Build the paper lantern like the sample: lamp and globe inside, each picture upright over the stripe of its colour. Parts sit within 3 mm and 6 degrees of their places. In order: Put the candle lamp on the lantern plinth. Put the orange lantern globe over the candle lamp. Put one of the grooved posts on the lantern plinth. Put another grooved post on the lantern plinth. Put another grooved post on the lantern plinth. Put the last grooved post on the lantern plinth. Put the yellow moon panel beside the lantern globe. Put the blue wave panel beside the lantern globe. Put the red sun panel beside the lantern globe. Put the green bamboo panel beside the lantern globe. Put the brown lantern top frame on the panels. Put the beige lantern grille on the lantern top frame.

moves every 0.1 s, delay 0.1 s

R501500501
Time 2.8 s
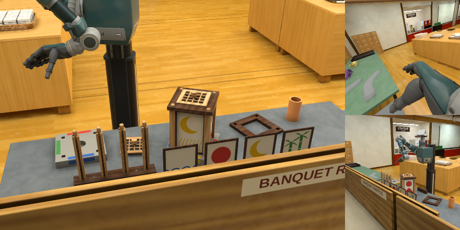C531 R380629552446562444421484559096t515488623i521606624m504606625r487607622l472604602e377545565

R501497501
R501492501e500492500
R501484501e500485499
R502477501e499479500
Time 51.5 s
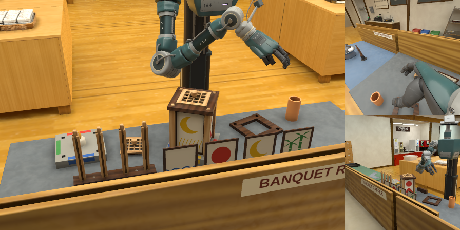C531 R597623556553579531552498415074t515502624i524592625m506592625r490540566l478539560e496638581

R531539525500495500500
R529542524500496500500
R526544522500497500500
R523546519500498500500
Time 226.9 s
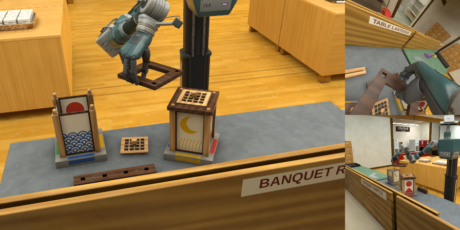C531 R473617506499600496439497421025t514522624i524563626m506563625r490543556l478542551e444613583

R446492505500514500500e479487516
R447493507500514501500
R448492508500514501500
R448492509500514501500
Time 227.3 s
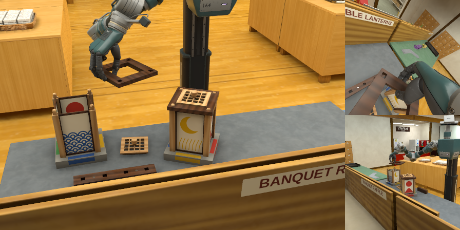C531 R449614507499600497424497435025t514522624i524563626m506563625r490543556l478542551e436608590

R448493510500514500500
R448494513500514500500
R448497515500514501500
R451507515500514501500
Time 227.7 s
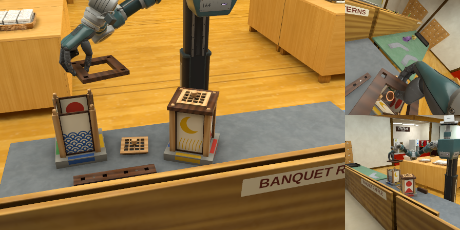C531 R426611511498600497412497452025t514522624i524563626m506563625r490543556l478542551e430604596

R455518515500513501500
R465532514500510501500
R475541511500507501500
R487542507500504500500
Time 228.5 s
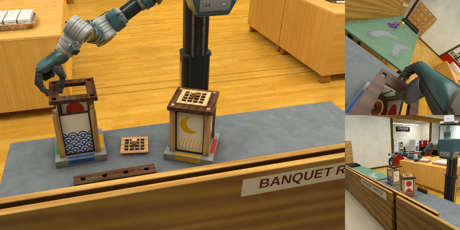C531 R402635519497600498404496473025t514522624i524563626m506563625r490543556l478542551e431613607

R501501501
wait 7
R501498502
hold
hold
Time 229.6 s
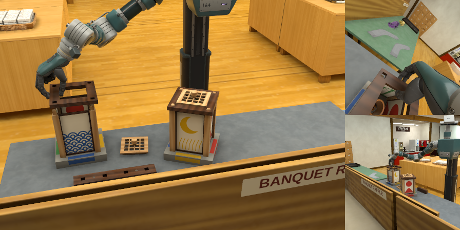C531 R402636519497600497404496473025t514522624i524563626m506563625r490543556l478542551e431614607

hold
R500500501500501499500
R499501500500501498500
R498502499500501497500
R498501499
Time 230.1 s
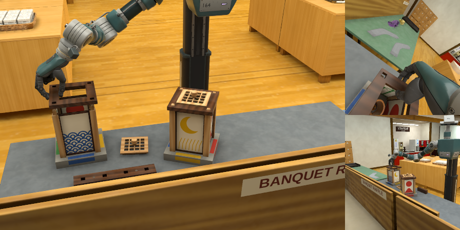C531 R401637518499600498403498474025t514522624i524563626m506563625r490543556l478542551e432614607

R499503500
R501504501
R501506502
R501507502t503526493i497486496m500491497
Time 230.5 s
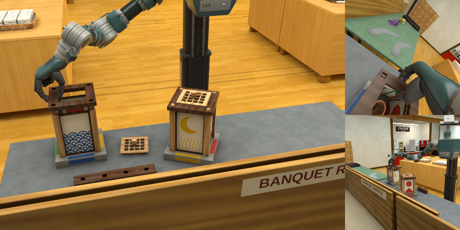C531 R401639518500600498403499475025t514522624i524563626m506563625r490543556l478542551e432614606

R501508502
R501507501
R501506501
R501505501
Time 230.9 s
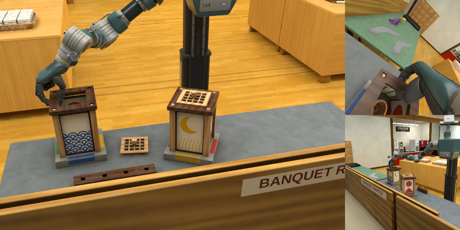C531 R401643518500600498403499475025t514523625i523563626m507564626r490543556l478542551e433615607

hold
hold
hold
R501500502500500499500
hold
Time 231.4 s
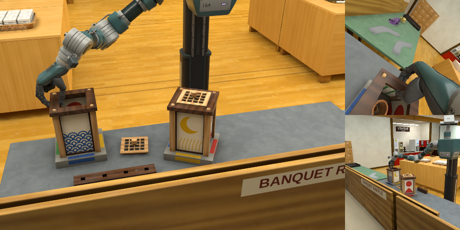C531 R401644518500600497403499475025t514523625i523563626m507564626r490543556l478542551e433616607

hold
Rt501513497i499493498m500495498
Rt499500500i500499500m500499500
Rt500499500i500501500m500501500
R501499501t500499500i500502500m500502500
Rt500499500i500503500m500503500
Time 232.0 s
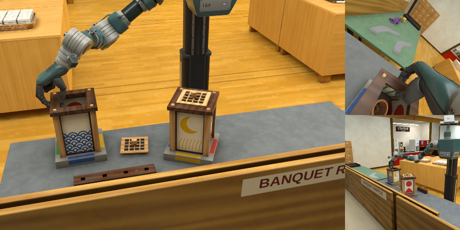C531 R401644518500600497403500475029t514520625i524564627m507565626r490543556l478542551e433616607

Rt500498500i500503500m500503500
Rt501493500i500511499m500509500r500498504l500498503
Rt501491500i500514499m500512500l500499503
Rt501494500i500511499m499510500r500498507l501498506
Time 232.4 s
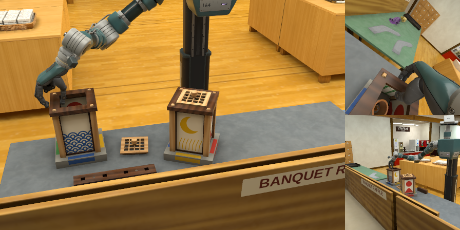C531 R401644518501600498403500475039t514517625i524571626m507571626r490542557l478541552e433616607

Rt500499500r500499505l501499503
Rt500502500i500501500r500499504
Rr500500502l500500502
Rr500500502
Rr500500502
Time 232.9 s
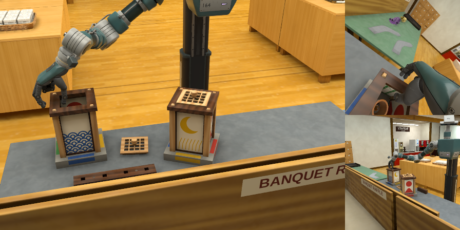C531 R401644518501600497403500475050t515514625i524579626m506579626r490540564l478540557e433616607

Rr500500502l500500502
hold
R500497501
R500493501
R501487502l501499501
R501482502
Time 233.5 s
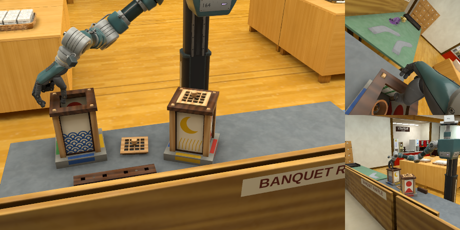C531 R401643518501600498403500475049t515514625i524579626m506579626r490540566l478540559e433616607

R501481501
R501485501
R501491501
hold
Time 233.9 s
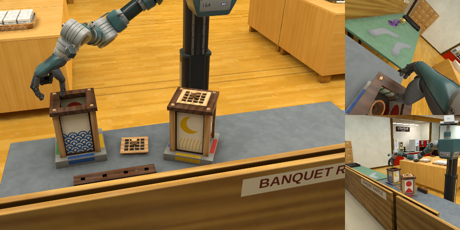C531 R401636518500600497403500475049t515514625i524579626m506579626r490540566l479539560e432613606

hold
hold
R501499502i500501500m500499499
Rt500494500i498508501m499490495
Rt500484501i495517501m499474480
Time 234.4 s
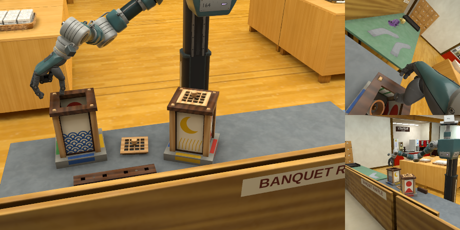C531 R401635518500600497403500475049t515514625i524580626m506578625r490540566l479539560e432613606

Rt500477499i494522499m500468461
Rt500479498i494518497m501477457
Rm501490470
hold
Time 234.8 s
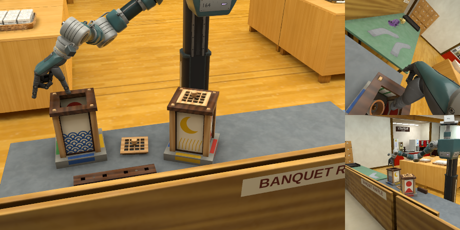C531 R401635518500600498403500475068t515491624i517604625m506544583r490540566l479539560e432613606

Rm500500495
Ri499500500m500500498
R501497501t500510501i499495501
R501492502t500515502i499489502
R503484504498499500500t500516501i500489501
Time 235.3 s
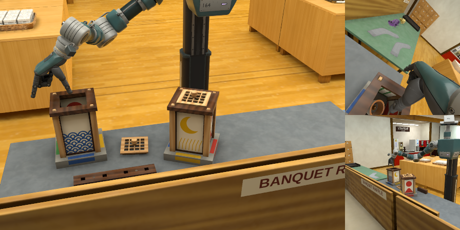C531 R401635518501600498403500475069t515490623i515604624m506544574r490540566l479539560e432613606

R507476507496498500500t500512500i500487500e495495506
R513475513494495499500t500511500i500489500e497502514
R520479520491492497500t500512500i500488500
R525486525488489495500t500507500i500488500
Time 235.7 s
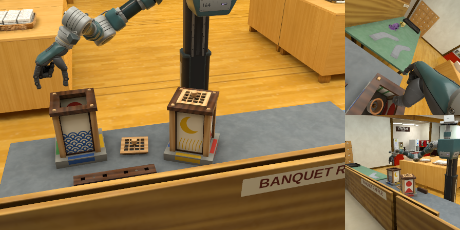C531 R404627520501600492404499471043t515508624i515588625m506543574r490540566l479539560e430613609

R527490527487488495500t500504500i500495500
R528493527487488495500t500502500i500495500
R528494526488488494500t500502500i500498500
R528495525488488493500t500500499i500497500
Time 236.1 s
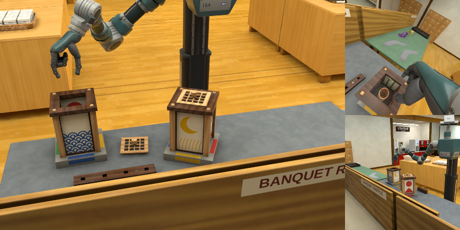C531 R415622531510596475410498456031t515515625i515578625m506543574r490540566l479539560e437625622

R529496524488489492500t501508499i501490499m500500498r500500498l500501498
R531501523488489492500t500502500i500497500m501500500r500500499l500500499
R533506520488488492500t500500501i500502500m500500501r500500501
R534515517489488492500m500500501r500500501l500500501
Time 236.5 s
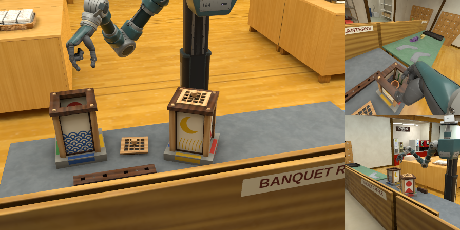C531 R428620541525588461419497441022t515520624i516571625m506543573r490540565l479539559e449635634

R536526512490489491500
R535536505492491492500
R530542498495493495500e537511524
R524547493497496497500e519501527
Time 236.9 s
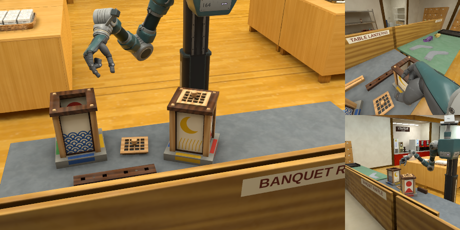C531 R443630545541578453429496430028t515517625i515576625m506543574r490540566l479539560e468644646

R519549489e501493528
R517550488e493490522
R516549487e493492512
R515549486500499501500e498498503
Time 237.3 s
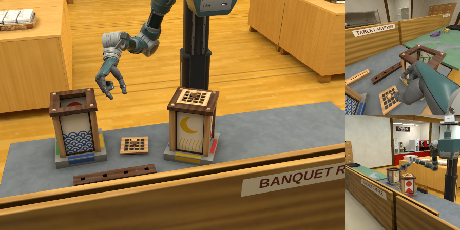C531 R452651541545575453431496428028t515517625i515576625m506543574r490540566l479539560e472643657

R515549486e498501498
R515545487e498502495
R513538490e503504493
R509528492
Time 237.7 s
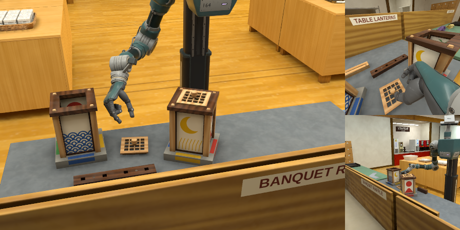C531 R458671535546576453432496427028t515517625i515576625m506543574r490540566l479539560e471643657

R506518495
R504509498
R502503500
hold
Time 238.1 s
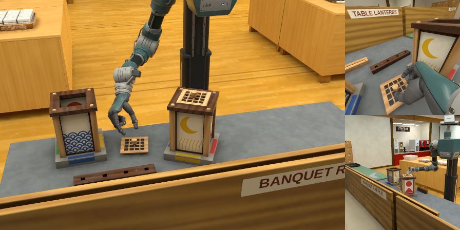C531 R461680532545576453432496427028t515517625i515576625m506543574r490540566l479539560e473644654

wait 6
R501500500
hold
R500500499
R500500500
hold
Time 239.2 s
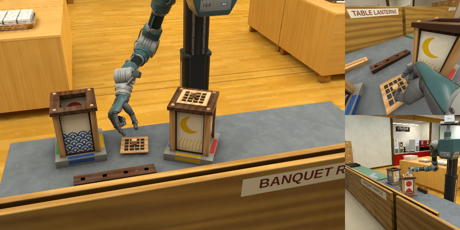C531 R460681532545576453431496427028t515517625i515576625m506543574r490540566l479539560e473644654

hold
R503502499
R504506497t500501499i500499500
R506509495e497500496
R507511495t500503500i500497500e493498495
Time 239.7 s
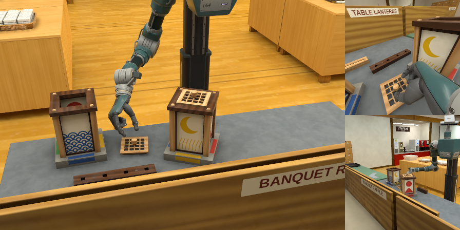C531 R461682531545576453431496427028t515517625i515576625m506543574r490540566l479539560e474645653

R506513495t500504500e496500495
R506512495t500508499i500493499m500500497r500500497l500500498e501503494
R506509496t500503500i500496500m500501500r499500500l501500500e503503494
R505507497t500504500i500496500m500500501r500500501e502502496
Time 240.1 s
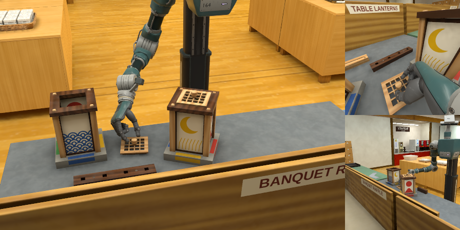C531 R464688528545576453431496427019t515523624i515571625m506543573r490540565l479539559e473645651

Ri500497501l500500501e501501497
Rt500503500i500496500
Rt500504500i500495500
R501500501t500504500i500494500
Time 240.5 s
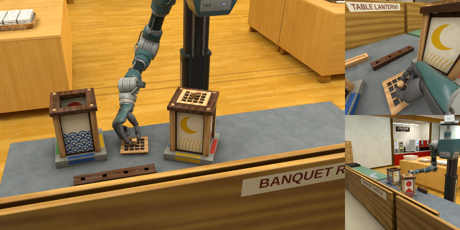C531 R464689528545576453431496427015t515525624i515568626m506543574r490540566l479539560e474646650

Rt500504500i500495500
Rt500504500i500495500
Rt500504500i500498500
Rt500503499i501495498m500500499r500500499
Rt500506498i501491497m500500497r500500497l501500498
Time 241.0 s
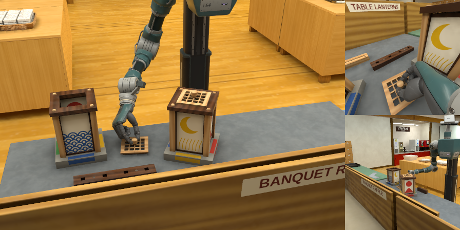C531 R464689528545576453431496427009t515529625i515563626m506543574r490540566l478539560e474646650

Rt501510497i502487496
Ri501489497m500500497r500500497l501500497
Rt501511497m500500497r500500497
R501498500m500500497r500500497l501500497
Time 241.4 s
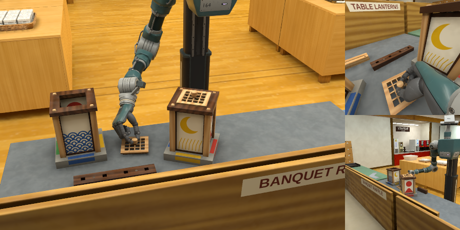C531 R464689528545576453431496427008t516529624i515561625m506544571r490540563l479539557e474646650

R501495500m500500497r500500497
R500490500
R500483501m500500497r500500497l500500498
R501478501
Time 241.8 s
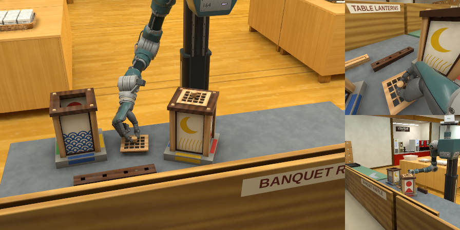C531 R464686528545576453431496427008t516530624i515561625m507544568r490540560l480539555e474646650

R501480500
R500486500m500500497r500501498l500501498
R500493500
hold
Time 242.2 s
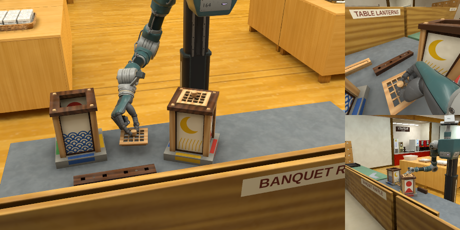C531 R464679528545576453431496427008t516530624i515561625m507544565r491540558l479540552e473645651

Rt500511497m500501498r499501499l500501499
hold
R501499500
R501494500500501500500t501511497r500502500l500501500
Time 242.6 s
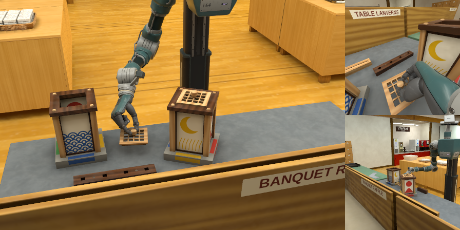C531 R464679528545576453431496427008t515530624i515561625m507545563r490541556l478541551e473645651

R501488500
R501477500
R500466500
R500455500
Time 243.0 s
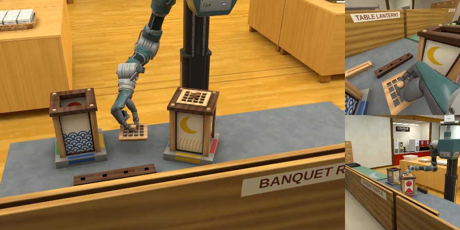C531 R464672528545576453431496428008t515530624i515561625m507545562r490543556l478542551e474646650

R500448500e483496493
R499444500e479494489
R497445500
R490446499500499500500
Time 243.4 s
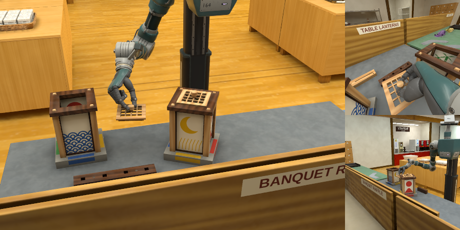C531 R464650528545576453431496428008t515530624i515561625m507545562r490543556l478542551e468644648

R482449498500498500500
R471456496499496500500
R461464496500495500500
R453474496500495500500
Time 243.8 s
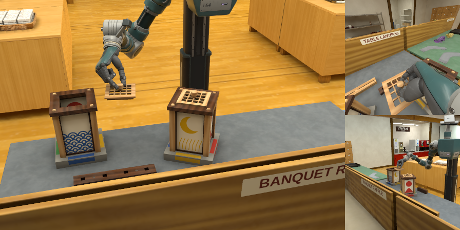C531 R454630527547576454434495425008t515530624i515561625m507545562r490543556l478542551e455639640

R449483496500494500500
R448490496499494500500
R448493496499494500500
R452498496500494500500
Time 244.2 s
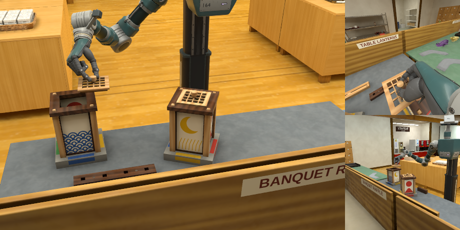C531 R432623525551576459441495419008t515530624i515561625m507545562r490543556l478542551e442630636

R459503496500495500500
R472514498500497500500
R484523500500498501500
R494521500
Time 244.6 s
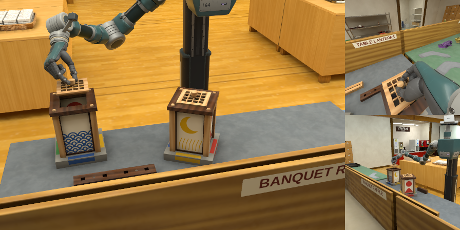C531 R416627524554575462447495415008t515530624i515561625m507545562r490543556l478542551e437625631

R499514500
R501507501
hold
R501500501
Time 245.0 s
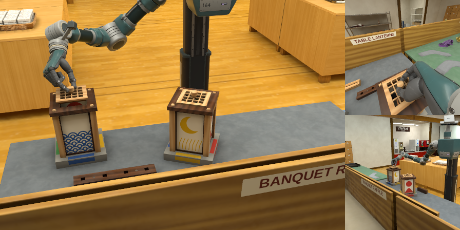C531 R415632523553576462447495415008t515530624i515561625m507545562r490543556l478542551e438626631

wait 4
R501500500499500500500
R501500500498500501500
R502502500497500502500
R502503500497500502500
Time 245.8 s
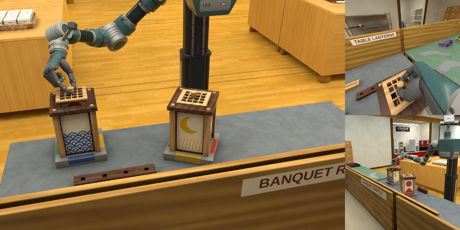C531 R415633523553576461447494415008t515530624i515561625m507545562r490543556l478542551e439627632

R502503500
R502503501
R502503503
R503501504
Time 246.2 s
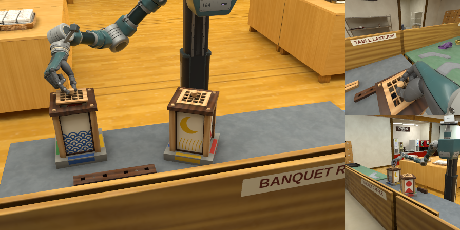C531 R415634523551575459447490416008t515530624i515561625m507545562r490543556l478542551e440628632

R502500503
R501501501502500499500t503511497r500500499
R500503499503500498500
R500504498504500498500
